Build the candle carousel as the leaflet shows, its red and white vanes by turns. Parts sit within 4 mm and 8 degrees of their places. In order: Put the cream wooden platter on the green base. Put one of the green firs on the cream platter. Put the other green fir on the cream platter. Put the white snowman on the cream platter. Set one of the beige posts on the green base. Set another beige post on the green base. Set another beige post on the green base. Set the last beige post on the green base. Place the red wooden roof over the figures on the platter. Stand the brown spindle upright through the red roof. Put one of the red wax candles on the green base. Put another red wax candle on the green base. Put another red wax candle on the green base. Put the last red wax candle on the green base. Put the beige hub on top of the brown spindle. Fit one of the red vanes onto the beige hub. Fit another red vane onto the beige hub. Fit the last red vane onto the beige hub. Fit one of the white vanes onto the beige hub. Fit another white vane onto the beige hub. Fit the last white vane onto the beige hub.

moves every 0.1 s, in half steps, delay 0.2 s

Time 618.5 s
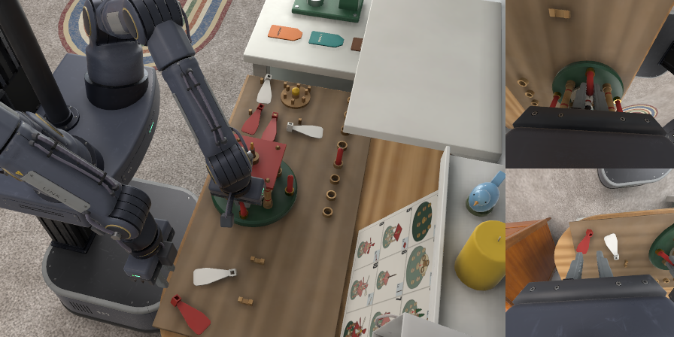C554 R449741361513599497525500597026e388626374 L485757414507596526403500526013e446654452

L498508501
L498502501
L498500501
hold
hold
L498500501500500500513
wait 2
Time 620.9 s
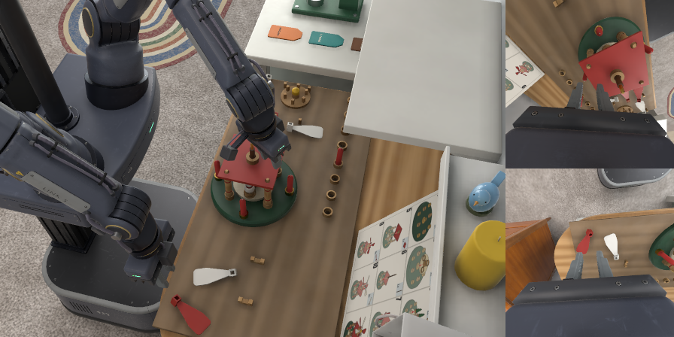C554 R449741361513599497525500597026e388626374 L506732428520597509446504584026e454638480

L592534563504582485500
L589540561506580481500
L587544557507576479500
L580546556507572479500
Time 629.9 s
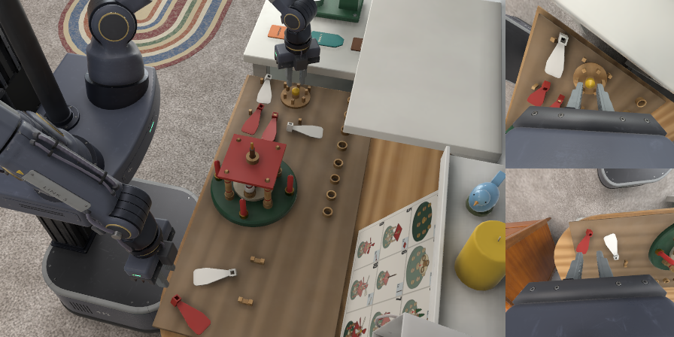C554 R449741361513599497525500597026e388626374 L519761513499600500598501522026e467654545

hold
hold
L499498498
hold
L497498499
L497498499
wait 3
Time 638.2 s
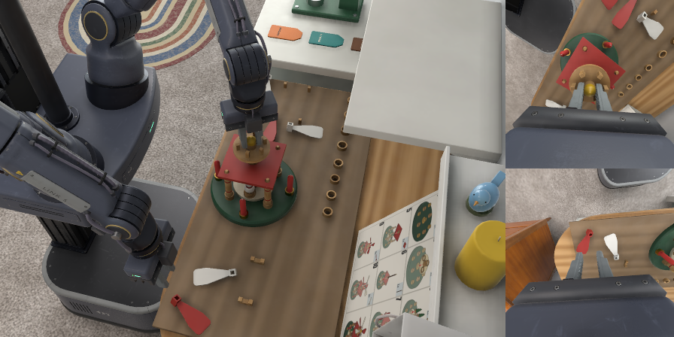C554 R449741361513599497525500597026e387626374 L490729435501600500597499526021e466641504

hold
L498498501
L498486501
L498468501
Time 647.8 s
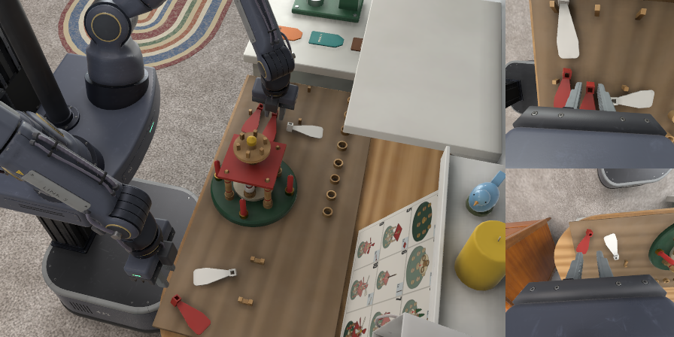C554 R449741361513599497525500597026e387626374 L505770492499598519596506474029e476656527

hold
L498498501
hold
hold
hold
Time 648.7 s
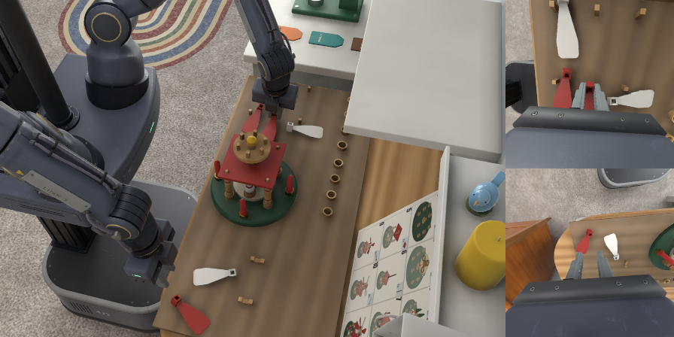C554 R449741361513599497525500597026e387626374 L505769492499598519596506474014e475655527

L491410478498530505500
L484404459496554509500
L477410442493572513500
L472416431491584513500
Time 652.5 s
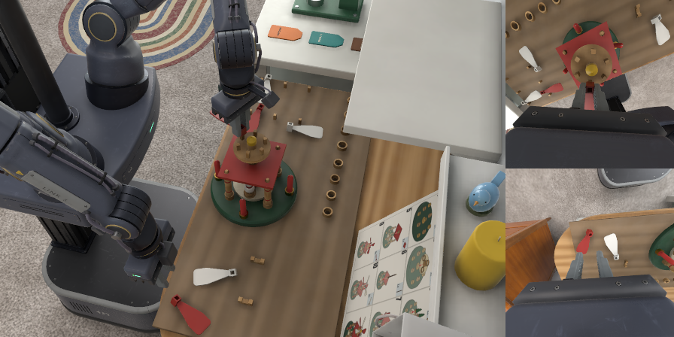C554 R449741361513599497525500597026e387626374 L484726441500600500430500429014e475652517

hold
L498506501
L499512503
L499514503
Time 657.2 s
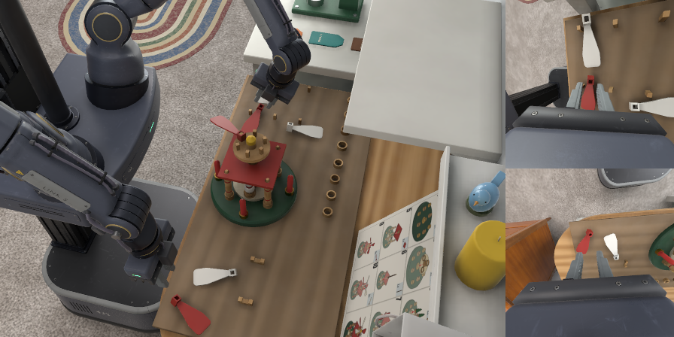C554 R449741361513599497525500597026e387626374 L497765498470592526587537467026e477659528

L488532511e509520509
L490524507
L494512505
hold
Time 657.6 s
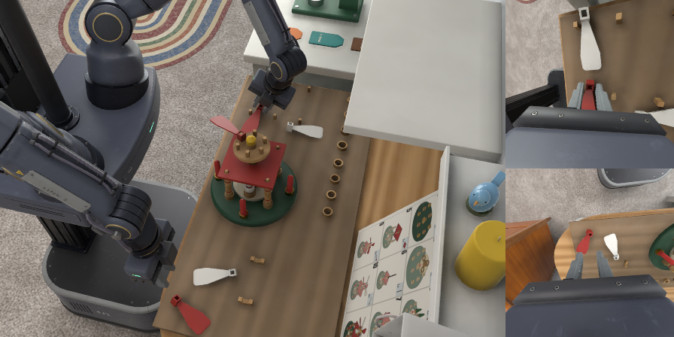C554 R449741361513599497525500597026e387626374 L495771500470592526586537466022e479662529

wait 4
L499498498
hold
hold
hold
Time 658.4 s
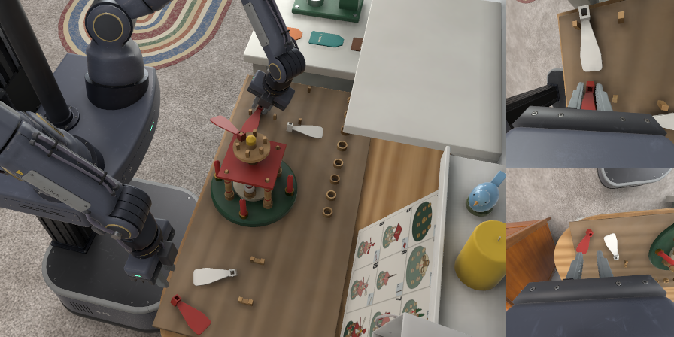C554 R449741361513599497525500597026e387626374 L494772500471592526586537466022e479662529

L498498501500500500487
hold
hold
hold
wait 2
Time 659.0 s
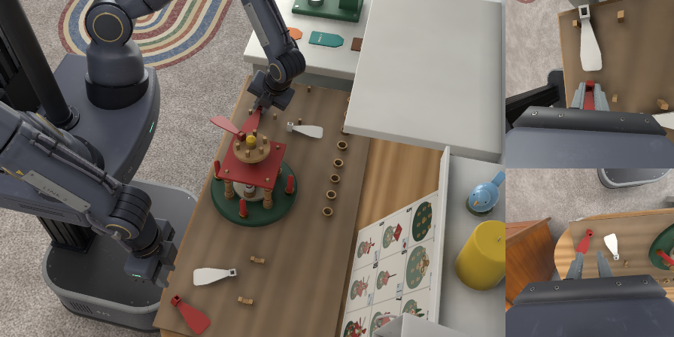C554 R449741361513599497525500597026e387626374 L494772500470592526586537466014e479662529

L498496501499500498495
L499478498
L499454494
L496424479498498496500
L495400462497498495500
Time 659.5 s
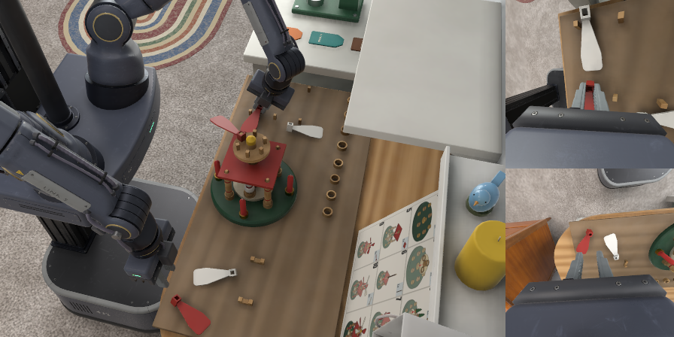C554 R449741361513599497525500597026e387626374 L494769500471592526587537466014e477659530

L494388445494496492500
L494382429493496490500
L492386421492496488500
L491392415493496490500
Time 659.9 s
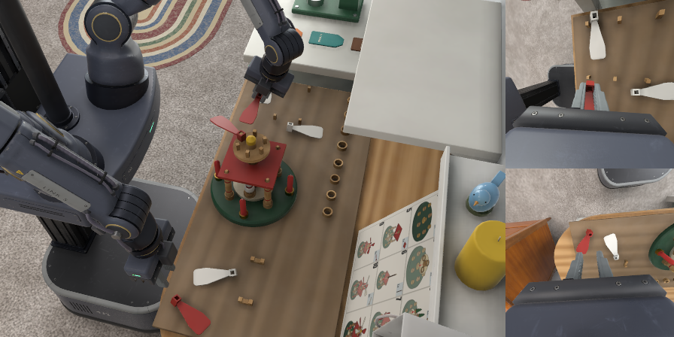C554 R449741361513599497525500597026e387626374 L494749491475594522589531467014e468647528

L492394408490494489500
L491400406490494489500
L490402400489494488500e487482466
L489408394489496488500
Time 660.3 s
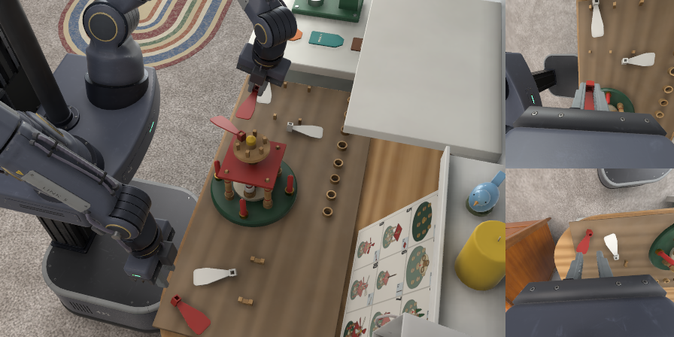C554 R449741361513599497525500597026e387626374 L492729476481597517592523468014e463640524

L490418386489494488500
L489432380488494486500
L488464374487494484500
L488502378486494485500
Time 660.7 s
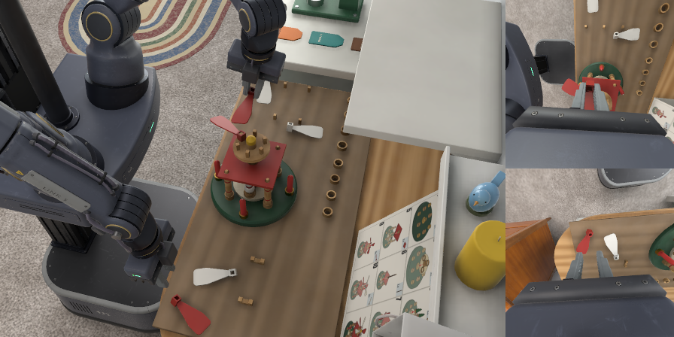C554 R449741361513599497525500597026e387626374 L490709451491599509595512471014e461637513

L491550406488494490500
L494580445493496495500
L498578479
L497554495
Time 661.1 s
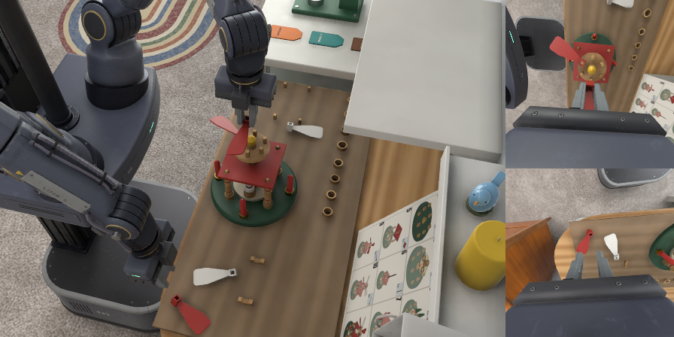C554 R449741361513599497525500597026e387626374 L488712429499600501597501474014e464640500

L499528503499500498500
hold
hold
hold
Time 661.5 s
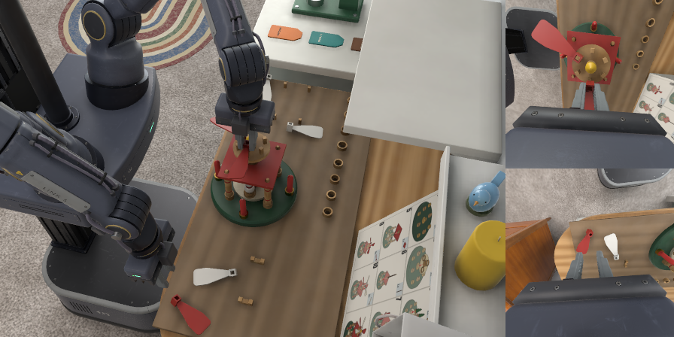C554 R449741361513599497525500597026e387626374 L488722427500600500597500475014e465642499

hold
hold
L499498503
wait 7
L496504502497500499500
L496508500496500497500
L496510502
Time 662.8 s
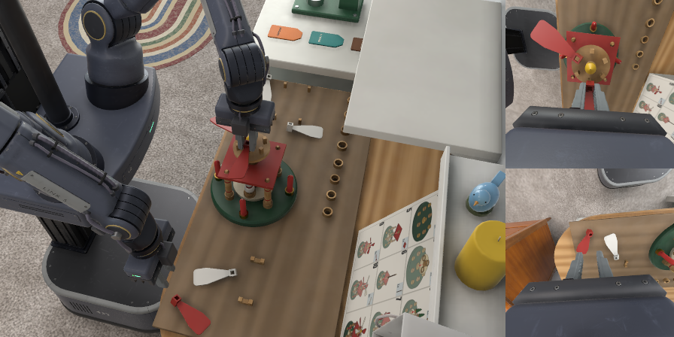C554 R449741361513599497525500597026e387626374 L488723427500600500597500475014e465642499

L498508501
L499510503
L499512503
L499510503
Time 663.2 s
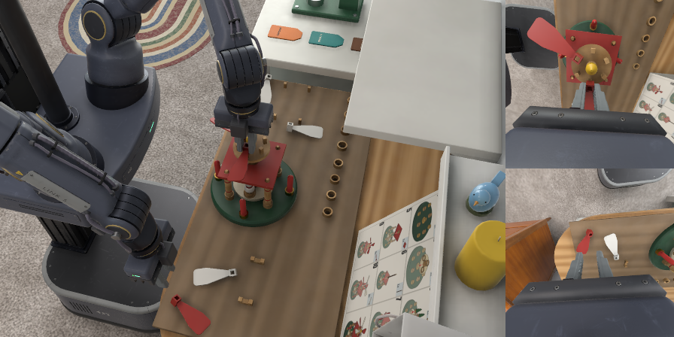C554 R449741361513599497525500597026e387626374 L488725427501600499597499475014e466642499

hold
hold
hold
L498504501
L498512501501500502500
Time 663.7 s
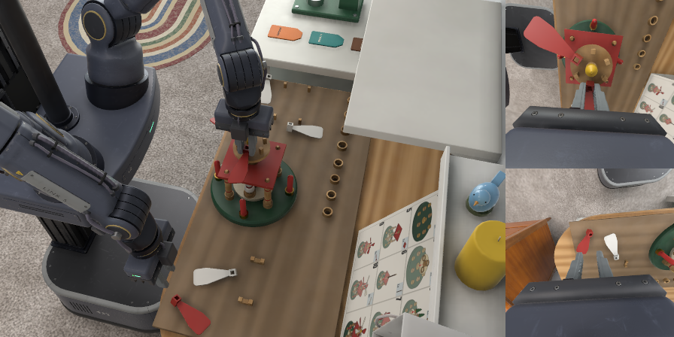C554 R449741361513599497525500597026e387626374 L488726427501600499597499475014e466642499

L498516501e513514494
L498512501503502501500
L498506501
hold
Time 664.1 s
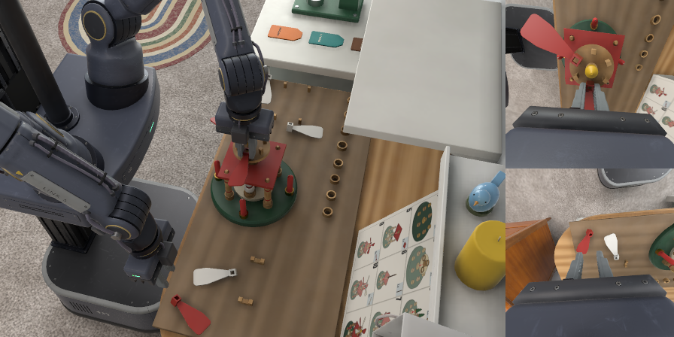C554 R449741361513599497525500597026e387626374 L488729427500600500597500474014e468644498

hold
R499498503500500500496 L499500503500500500513
hold
hold
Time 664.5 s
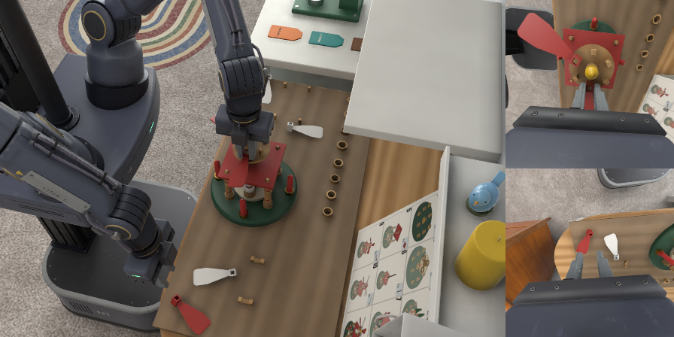C554 R449741361513599497525500597026e387626374 L488729427500600500596500474014e468644498

hold
R498500501498502501500 L498494501
R501502502496510511500 L498476501
R503510505493520521500 L499456507498496501500
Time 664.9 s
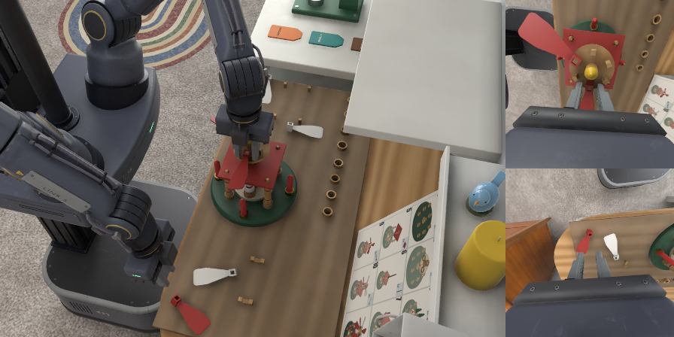C554 R449741361513599496526500597022e388626374 L488729427500600501596500474027e468644498

R508534507486536534500 L504450538497476499500
R511562508478548545500 L508456579498456496500
R512580510473548545500 L511478611497440495500
R509584509472544539500 L510496631497432495500
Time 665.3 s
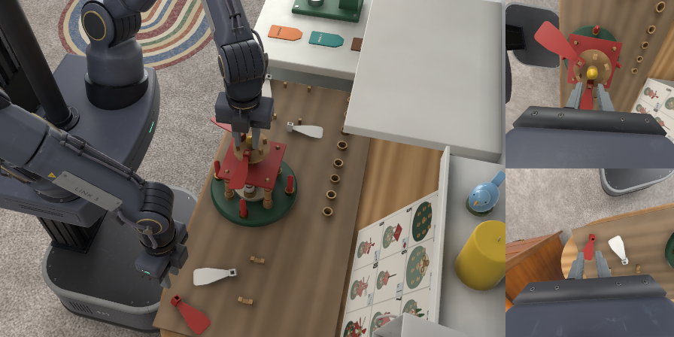C554 R450748361489599488545516588022e404631371 L489721434501600499599499488027e463639505

R504566504480528523500 L510512636496432496500
R501546502490514512500 L510518636496434496500
R498522501 L509522634496436496500
L510526636496436496500
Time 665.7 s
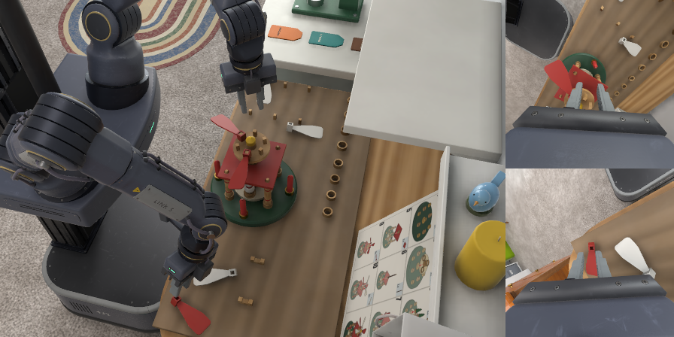C554 R452762362466592479557537573022e427643372 L491722460506600498593496535027e451630522

L511530633494438496500
L511534633494438496500
R500500500 L513538637494436496500
L512538631494438496500
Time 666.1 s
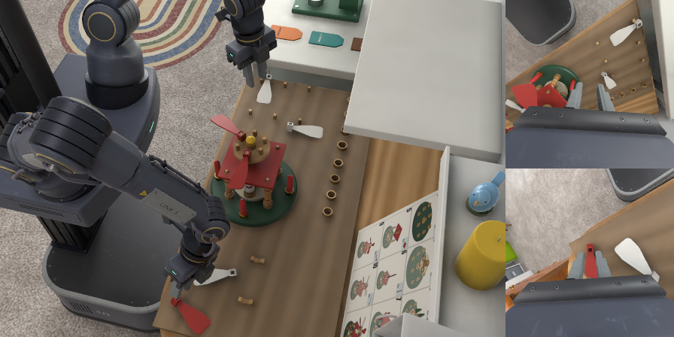C554 R452763363466592479557537573022e428644372 L494728484509600497572496569027e442627531

L511540620492442497500
L507542608492448497500
L506538578496464497500
L502528544499482498500
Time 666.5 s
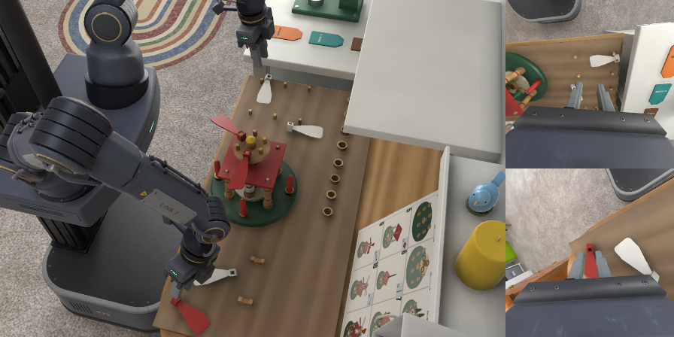C554 R452763362466592479557537573022e428644371 L497737513513599496533500594027e435627538

L501516520
L499506507500498500500
hold
hold
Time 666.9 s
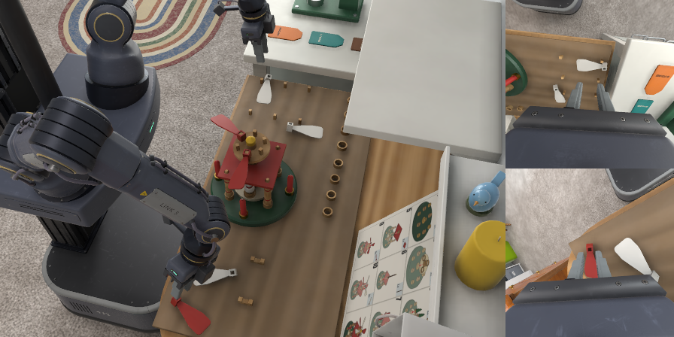C554 R452763363466592479557537573022e428644371 L497741519514599496525500597027e436628539

hold
hold
L498498496
R497500499
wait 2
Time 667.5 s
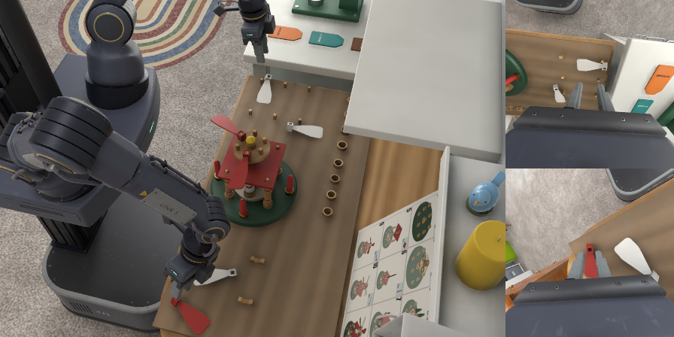C554 R452763362466592479557537573022e428644371 L497741518514599496525500597027e437628539

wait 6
R497506499500502500500
R494514496
R487528493
R485534492
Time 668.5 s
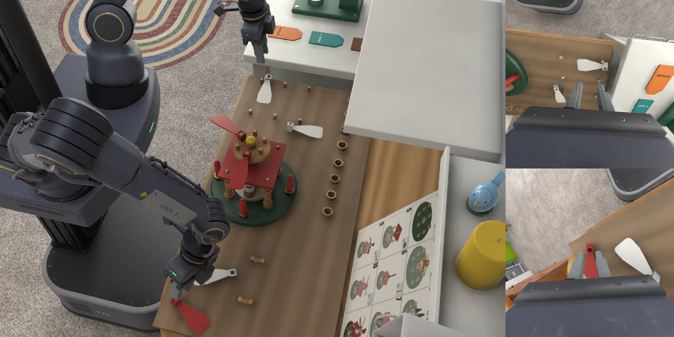C554 R451765362466592480558537572022e429645371 L497741518514599496525500597027e437628539

R486534494
R490524494
R494512496
hold
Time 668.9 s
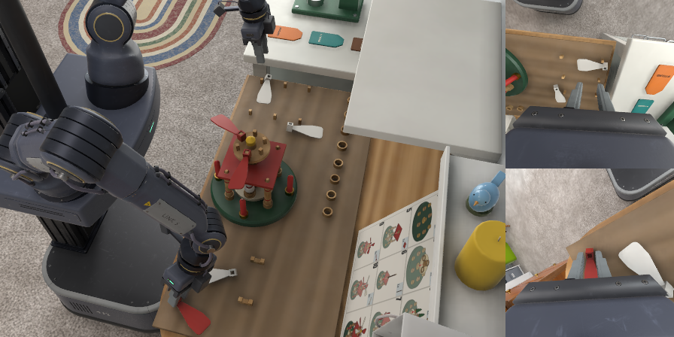C554 R449771361466592480558537573022e432649370 L497741518514599496525500597027e437628539

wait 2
R498498501501502497488
hold
R498500501500500500500
hold
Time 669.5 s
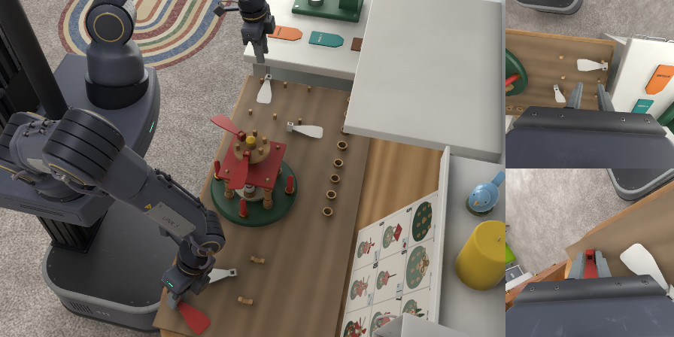C554 R449772360467592480559537572022e431648369 L497741518514599496525500597027e437628539

hold
hold
R500486500
R500466500500500500495
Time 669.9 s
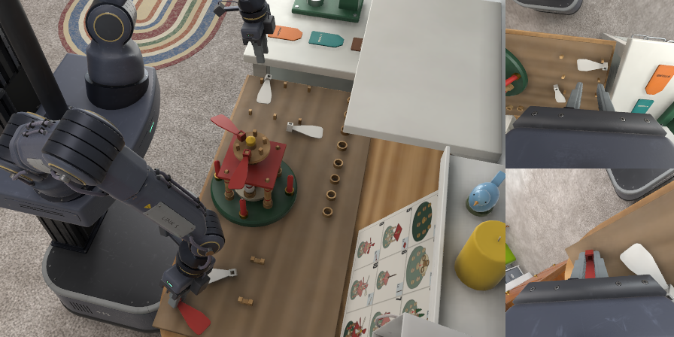C554 R449772361466592480558537572014e432649370 L497741518514599496525500597027e437628539

R504436507502498499500
R510408520505492497500
R522388538508484498500
R532386555512478496500
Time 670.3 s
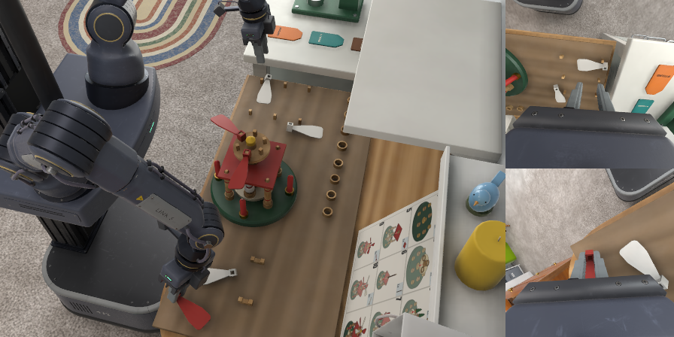C554 R450760362468593481557535574014e424641372 L497741518514599497525500597027e437628539

R543392572513474495500
R551400584517470494500e466472517
R558410594517466494500e483484515
R562420601517466494500
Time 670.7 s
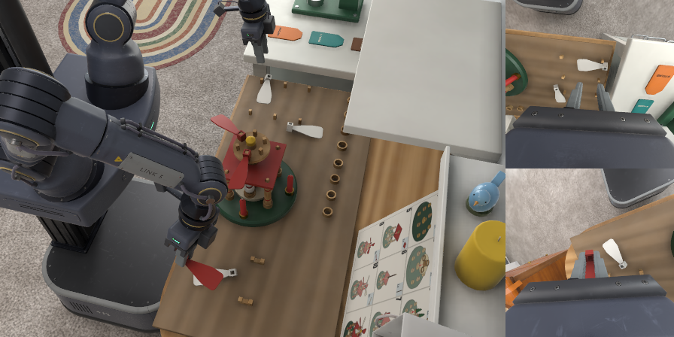C554 R459738376474595484544526586014e414632376 L497741518514599496525500597027e437628539

R567428607516464492500
R568436609516462492500
R570446613515460490500
R571454614515460490500
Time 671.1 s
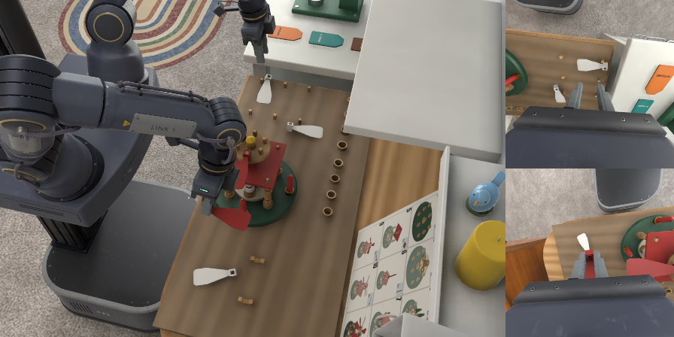C554 R472723397483598489521514597014e416631381 L497741518514599496525500597027e437628539

R571466614514460488500
R573476618513460487500
R571494614512460485500
R564514604511462486500
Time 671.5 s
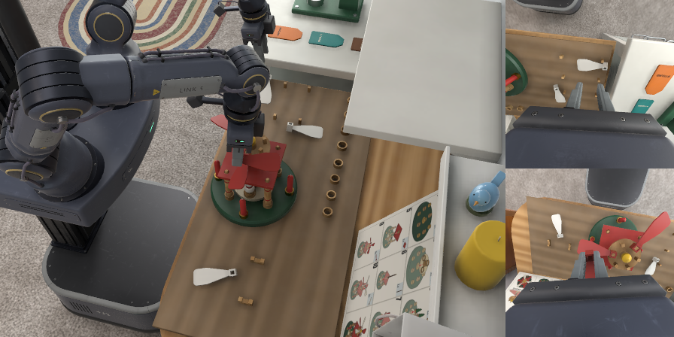C554 R487716420492600495494504600014e426634388 L497741518514599496525500597027e437628539

R548530577508472489500
R526536543504486494500e536526513
R510530515
R500516500
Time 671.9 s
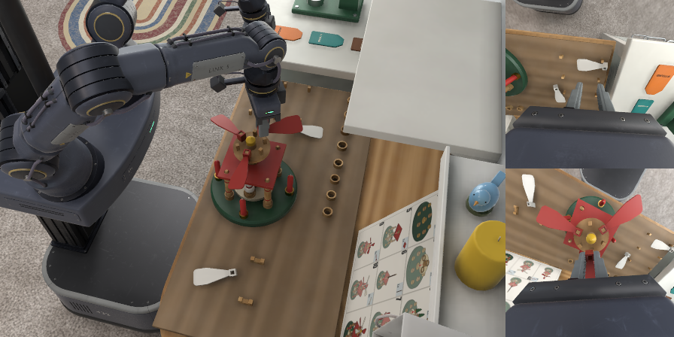C554 R498720437500600500474500597014e436640394 L497741518514599496525500597027e437628539

hold
hold
hold
hold
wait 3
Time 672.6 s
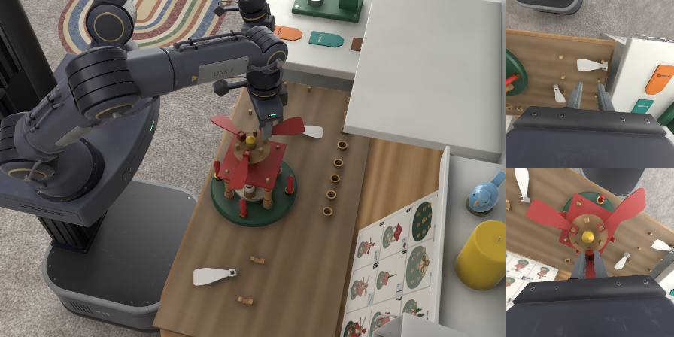C554 R498723437500600500474500597014e437640394 L497741518514599496525500597027e437628539

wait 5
R498502496503502496500
R498504496505504493500
R496506497
R496506497
R499510498
R499512498
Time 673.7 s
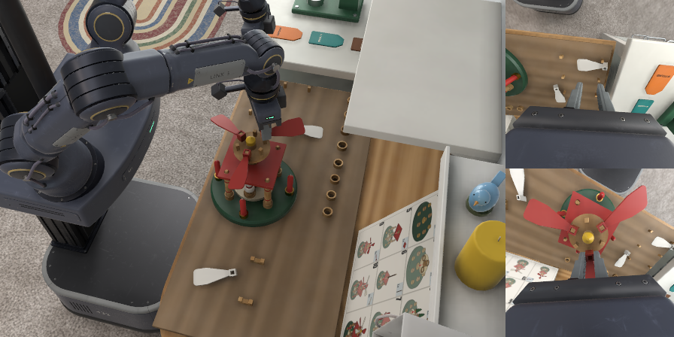C554 R498724437503600502476499597014e435640392 L497741518514599496525500597027e437628539

R497508499
hold
R497500499
hold
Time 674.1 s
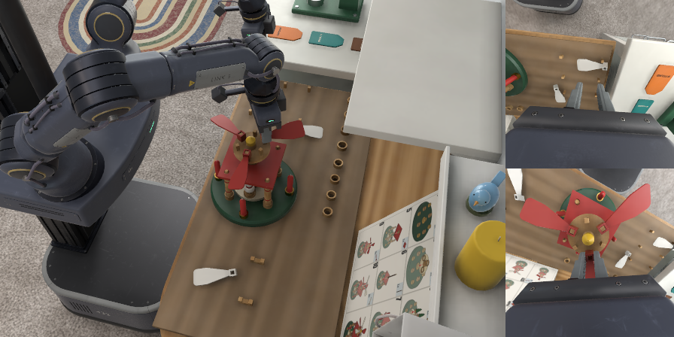C554 R498726437503600502476499597014e436640392 L497741518514599496525500597027e437628539

hold
R500506500498500501500
R500514500497498504500
R501518502498496505500
R500514500
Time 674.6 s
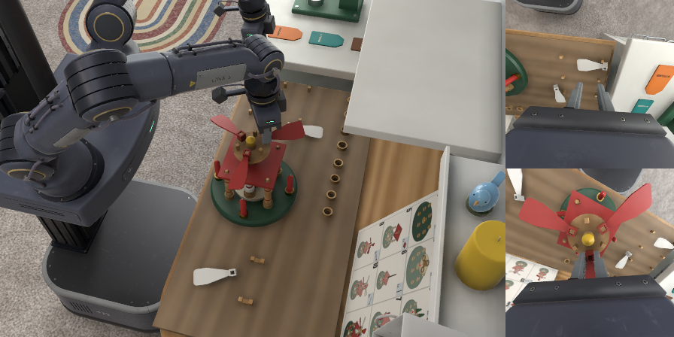C554 R498727437503600501476500597014e436641393 L497741518514599496525500597027e437628539

hold
R497502499500500500500
hold
hold
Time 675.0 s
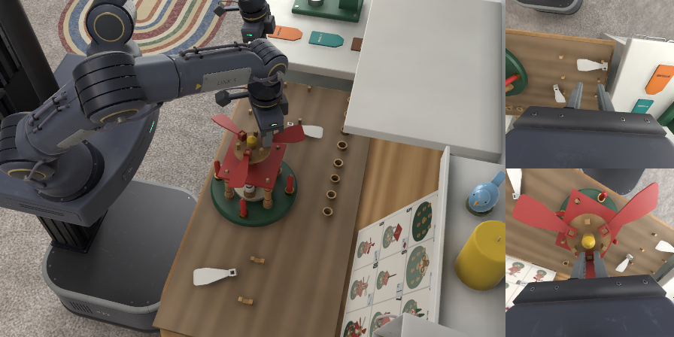C554 R498729437500600501474499597014e439642393 L497741518514599496525500597027e437628539

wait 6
R497500499500500500512 L497498499500500500495
hold
hold
hold
hold
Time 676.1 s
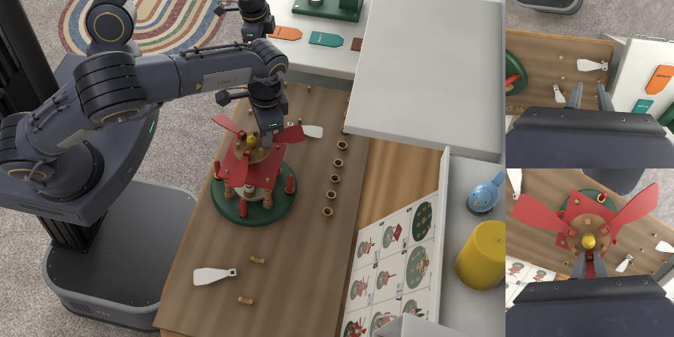C554 R498729437500600501474499597026e439643393 L497741518513599496525500597027e437628539

hold
R500486500 L504498491497500504500
R500466500 L512500476491498509500e524514508
R493450481499504498500 L528510453485496514500e552528510
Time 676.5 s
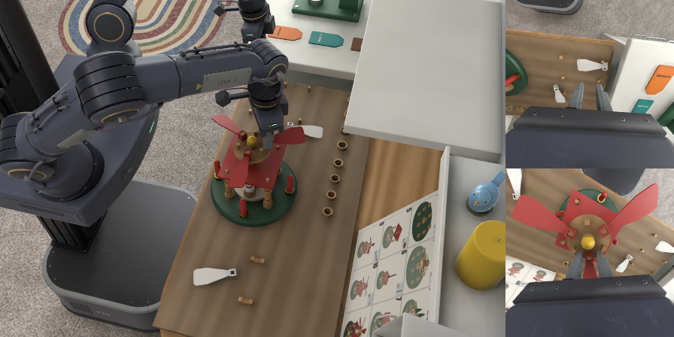C554 R498729437500600501474499597026e439642394 L497741518513599496525501597022e437628539

R482446446498512496500 L541528430479494520500
R472460409499520494500 L552544411474492524500
R462482380499526494500 L555556401471492528500
R457504370499528494500 L553562406473494527500
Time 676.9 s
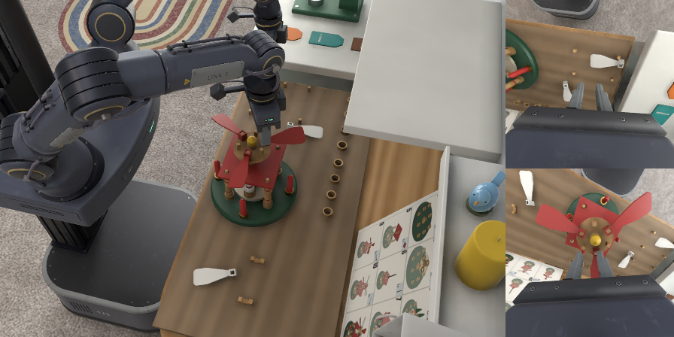C554 R496719427503600500481501598026e430637389 L505746505500598482520517596022e452636540

R457516370499526494500 L545564421479494524500
R459524370499526494500 L533558441484494517500
R459530370499526494500 L520546463489496510500
R459536375499524494500 L508528485
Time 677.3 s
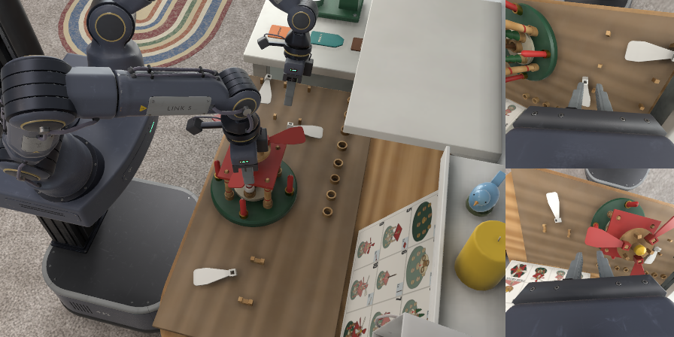C554 R487722401507600499501501600026e415632379 L515759488484593467511535593022e472654537

R459544373501524493500e459502463
R463550382501524493500e471508465 L500502500
R468556395499522494500e485512470 L498500501
R475556423500516496500
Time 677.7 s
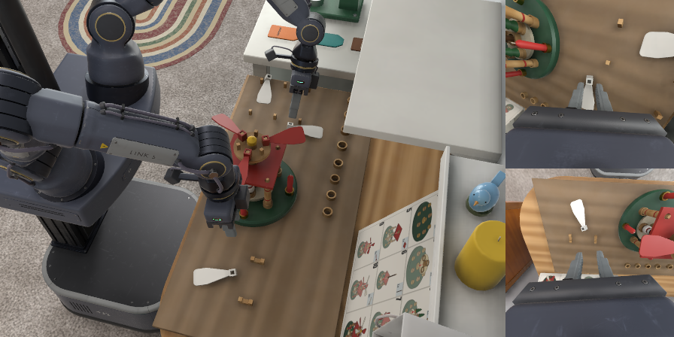C554 R480731376512599498518500598026e406631372 L516763486482592465510537592022e474658536

R486546458
R493532481
R497514495
hold
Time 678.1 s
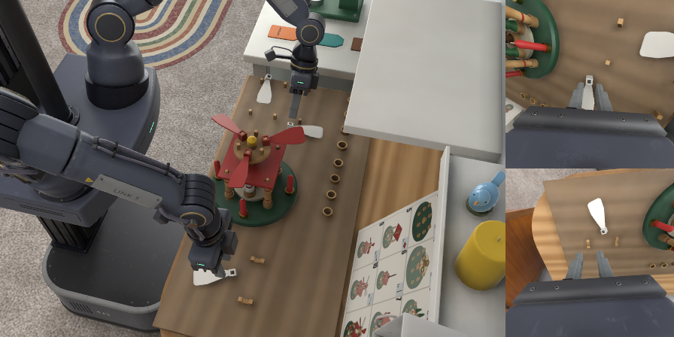C554 R476741364513599497525500597026e407634368 L516763486483592465510537592022e474658536

hold
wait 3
R499498503
hold
hold
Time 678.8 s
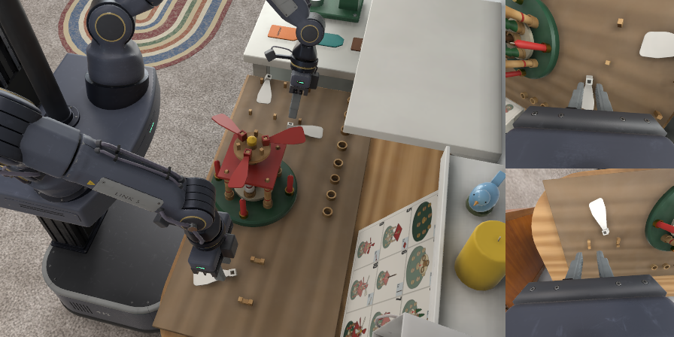C554 R476741364513599497525500597026e407634368 L516763486483592465510537592022e474658536

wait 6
L497506495
L497514490
L495528485
L493534486
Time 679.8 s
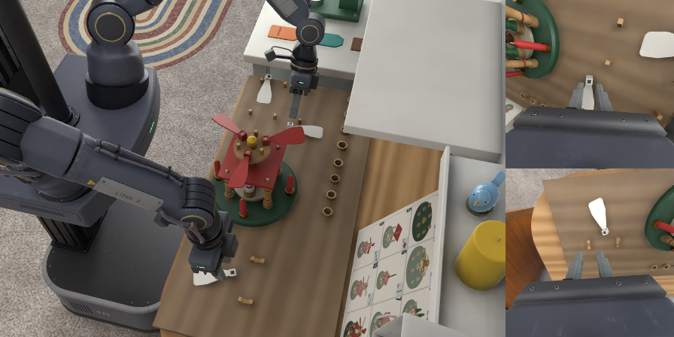C554 R476741365513599497525500597026e407634368 L516764485482592465510537592022e475659536

L491532487
L494524492
L496512496
hold
